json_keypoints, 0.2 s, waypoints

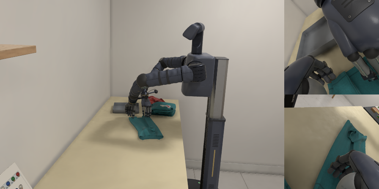R 368 -212 34, 0 0 -100, -29 96 0, 34, tips 15 23 124, 21 71 125, 4 71 125, -13 71 121, -28 73 109. L 489 -176 35, 0 0 -100, -29 96 0, 34, tips 15 -22 124, 21 -71 125, 4 -71 125, -12 -72 122, -27 -74 109. Base. Camera 310 1872 726, 5 -97 -24, -100 -6 3
{"right": {"points": [368.1, -212.0, 153.7, 375.9, -237.8, 33.7, 360.2, -186.6, 33.6], "thumb": [15.0, 22.5, 124.3], "index": [21.1, 71.2, 125.2], "middle": [3.8, 70.9, 125.1], "ring": [-12.6, 71.4, 121.4], "little": [-27.8, 73.1, 108.8]}, "left": {"points": [488.9, -175.6, 155.1, 480.7, -149.9, 35.1, 496.6, -201.5, 35.1], "thumb": [15.1, -22.3, 124.4], "index": [20.6, -71.2, 125.2], "middle": [4.1, -71.3, 125.3], "ring": [-12.4, -71.8, 121.8], "little": [-27.4, -73.9, 108.8]}, "base": [0.0, 0.0, 0.000]}

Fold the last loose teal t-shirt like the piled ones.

{"right": {"points": [368.7, -210.9, 142.5, 376.8, -237.0, 22.6, 361.1, -185.3, 22.5], "thumb": [15.0, 22.0, 124.5], "index": [21.1, 71.9, 125.1], "middle": [3.8, 71.1, 125.1], "ring": [-13.0, 71.5, 121.9], "little": [-28.0, 72.9, 109.2]}, "left": {"points": [489.9, -175.5, 143.9, 481.7, -149.4, 23.9, 497.9, -201.8, 24.0], "thumb": [15.1, -22.4, 124.4], "index": [20.5, -71.1, 125.6], "middle": [4.1, -71.5, 124.9], "ring": [-12.5, -71.5, 121.2], "little": [-27.3, -73.9, 108.7]}, "base": [0.4, 0.0, 0.000]}
